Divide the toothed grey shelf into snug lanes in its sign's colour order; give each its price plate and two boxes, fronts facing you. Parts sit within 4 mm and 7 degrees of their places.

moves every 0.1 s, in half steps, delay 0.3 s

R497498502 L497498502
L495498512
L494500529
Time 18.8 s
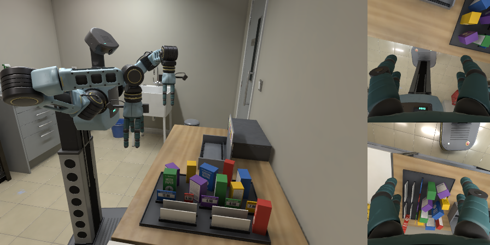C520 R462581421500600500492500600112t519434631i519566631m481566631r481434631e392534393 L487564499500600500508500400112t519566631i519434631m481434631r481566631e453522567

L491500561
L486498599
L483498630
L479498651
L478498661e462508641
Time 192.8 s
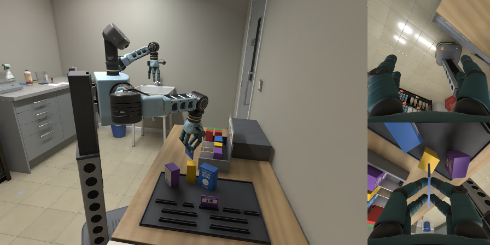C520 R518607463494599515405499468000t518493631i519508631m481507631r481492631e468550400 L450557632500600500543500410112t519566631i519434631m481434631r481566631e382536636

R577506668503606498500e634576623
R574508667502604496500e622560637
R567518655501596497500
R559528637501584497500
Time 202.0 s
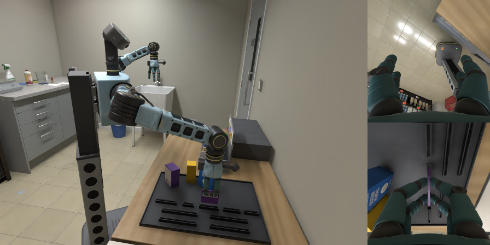C520 R535623407501600500487500401000t518493631i519508631m481508631r481493631e461547398 L450557632500600500543500410112t519566631i519434631m481434631r481566631e382536636

R503440637501548502500
R503468660501556502500
R503486672501560502500
R503494676500560500500
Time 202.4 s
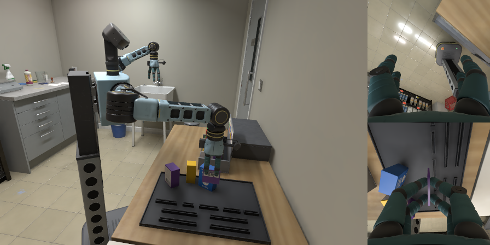C520 R535606417501600500475500403000t518493631i519508631m481508631r481493631e462547399 L450557632500600500543500410112t519566631i519434631m481434631r481566631e382536636

R503498676500562500500
R503500676502562499500
R503502676503562501500
R503508672503560501500
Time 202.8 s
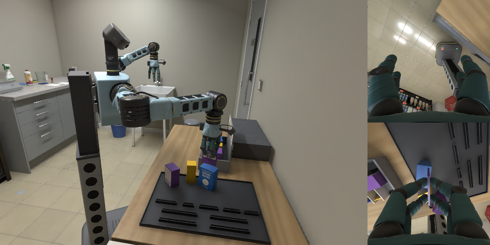C520 R536603444500600499446499416000t518493631i519508631m481508631r481493631e474553403 L450557632500600500543500410112t519566631i519434631m481434631r481566631e382536636

R502530647502552499500e589548580
R501554613502540499500e561540564
R498564568502526499500
R496560533
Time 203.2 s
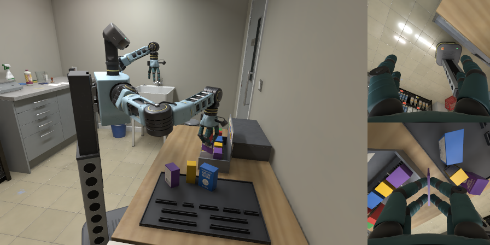C520 R537604472499600499421499438000t518493631i519508631m481508631r481493631e491563415 L450557632500600500543500410112t519566631i519434631m481434631r481566631e382536636

R497542511
hold
hold
hold
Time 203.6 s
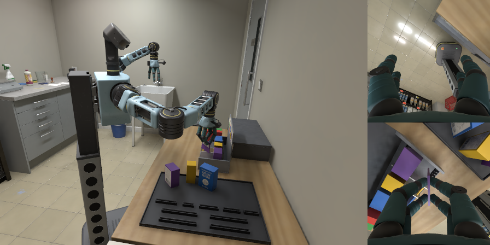C520 R537613483499600500413499450000t518493631i519508631m481508631r481493631e495567420 L450557632500600500543500410112t519566631i519434631m481434631r481566631e382536636

hold
hold
hold
hold
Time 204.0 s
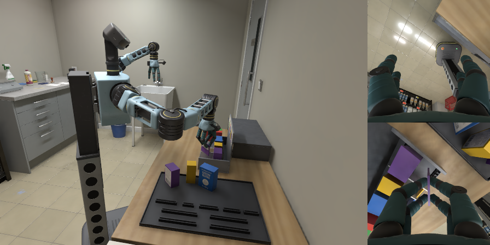C520 R537615484500600500413500450000t518493631i519508631m481508631r481493631e495567420 L450557632500600500543500410112t519566631i519434631m481434631r481566631e382536636

R496498498
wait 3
R499508498497500499500
R501520497
R499534498497504499500
R497544499497512499500
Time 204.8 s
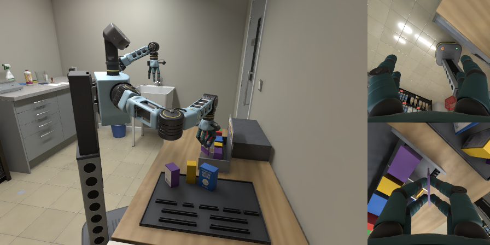C520 R537615483500600500413500450000t518493631i519508631m481508631r481493631e495567420 L450557632500600500543500410112t519566631i519434631m481434631r481566631e382536636

R493540500498538501500
R488532500500564500500
R485524502500588500500
R482520501499596498500
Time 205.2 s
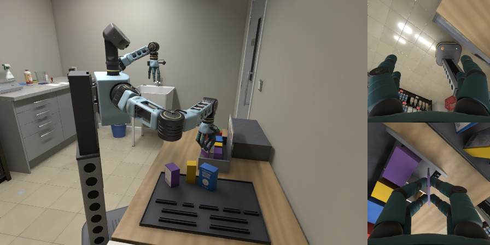C520 R537621483500600498410499456000t518493631i519508631m481508631r481493631e495569420 L450557632500600500543500410112t519566631i519434631m481434631r481566631e382536636

R485520502500582500500
R488522500500558500500
R493526500500532500500
R495530499
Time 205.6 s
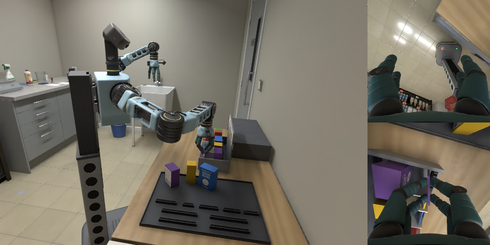C520 R534625484499600498400499502000t518493631i519508631m481508631r481493631e494570420 L450557632500600500543500410112t519566631i519434631m481434631r481566631e382536636

R496530500
R496526500
R497524499
R497520499
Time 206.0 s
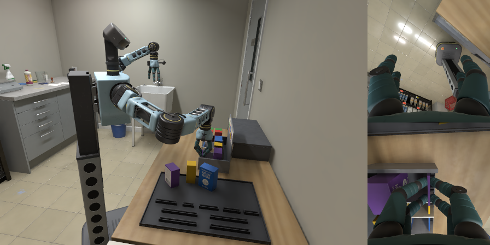C520 R534630484499600498401499516000t518493631i519508631m481508631r481493631e494571420 L450557632500600500543500410112t519566631i519434631m481434631r481566631e382536636

R497514499
hold
hold
hold
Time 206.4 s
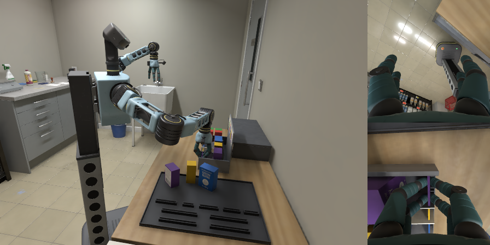C520 R533633484499600498401499516000t518493631i519508631m481508631r481493631e494572420 L450557632500600500543500410112t519566631i519434631m481434631r481566631e382536636

Rt500507497i500489495m500491496r500508496
Rt500502499i500496499m500497499r500503499
Rt500499500i500501500m500501500r500499500
Rt500497500i500503500m500503500r500497500
Rt500495500i500505500m500505500r500495500
hold
Ri500504500m500502500
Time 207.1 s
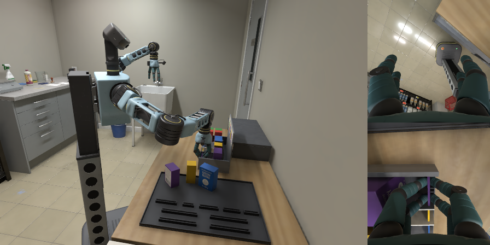C520 R533633484499600498401499516001t518491631i519509632m481509631r481491631e494572420 L450557632500600500543500410112t519566631i519434631m481434631r481566631e382536636

Rm500501500
R499496498i500501499
R499482498
R500462496
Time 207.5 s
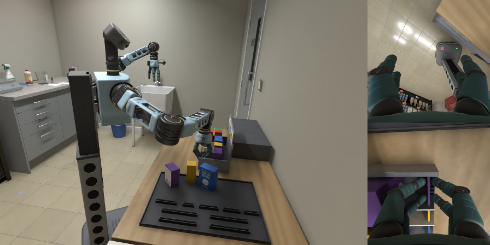C520 R533634484499600498401499516011t518487631i519514632m481513631r481487631e494572420 L450557632500600500543500410112t519566631i519434631m481434631r481566631e382536636

R501430486500490500500
R501410467502476499500
R502414425502446499500
R506432383502416499500t500494500i500505500m500506500r500494500
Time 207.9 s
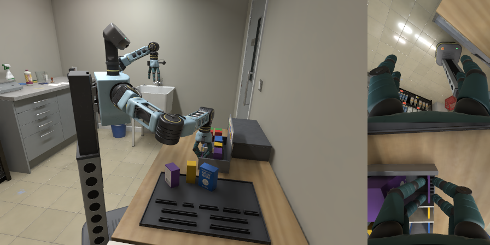C520 R534629483499600498401499515011t518487631i519514631m481513631r481487631e494571419 L450557632500600500543500410112t519566631i519434631m481434631r481566631e382536636

R509456349501392502500t500482500i500517500m500518500r500482500
R510472334501380502500t500479500i500521500m500522500r500479500
R508484340500384500500m500517500r500483500
R510492358502396499500
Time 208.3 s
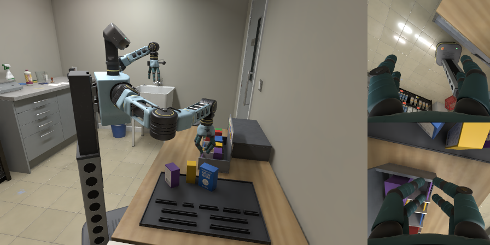C520 R535617469500600499403500478022t518480632i519518631m481518631r481481631e486562410 L450557632500600500543500410112t519566631i519434631m481434631r481566631e382536636

R506504395500420500500
R504514431500446500500
R499514463
hold
